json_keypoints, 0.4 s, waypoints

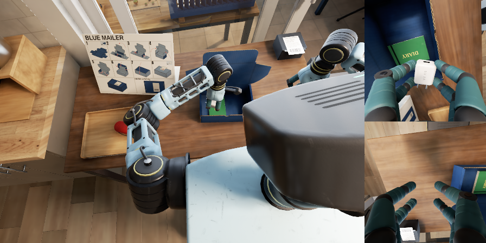R 409 -248 210, 0 0 -100, 2 100 0, 32, tips 19 -24 131, 19 24 131, -19 24 131, -19 -25 131. L 429 59 128, -1 1 -100, -96 27 1, 29, tips 19 23 131, 19 -22 131, -19 -25 131, -19 20 131. Base. Camera 29 131 859, 40 9 -91, -1 -99 -10
{"right": {"points": [409.0, -247.9, 329.7, 408.2, -273.8, 209.7, 409.5, -221.9, 209.7], "thumb": [18.5, -24.0, 131.1], "index": [18.6, 24.1, 131.1], "middle": [-18.6, 24.0, 131.1], "ring": [-18.6, -24.7, 131.5]}, "left": {"points": [429.5, 57.8, 248.3, 405.1, 66.0, 128.6, 452.2, 52.6, 128.0], "thumb": [18.9, 23.2, 130.7], "index": [18.6, -21.9, 130.8], "middle": [-18.6, -25.0, 130.9], "ring": [-18.6, 20.1, 130.8]}, "base": [0.0, 0.0, 0.000]}

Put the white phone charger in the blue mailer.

{"right": {"points": [408.6, -248.4, 329.7, 407.9, -274.1, 209.6, 409.1, -222.4, 209.7], "thumb": [18.5, -23.9, 131.2], "index": [18.6, 24.3, 131.2], "middle": [-18.6, 24.0, 131.2], "ring": [-18.6, -24.6, 131.5]}, "left": {"points": [458.1, -57.4, 234.6, 440.7, -56.5, 114.6, 475.3, -57.4, 114.6], "thumb": [18.7, 13.0, 127.9], "index": [18.6, -5.2, 124.8], "middle": [-18.6, -8.3, 125.9], "ring": [-18.6, 5.1, 125.8]}, "base": [-0.1, -0.1, 0.000]}
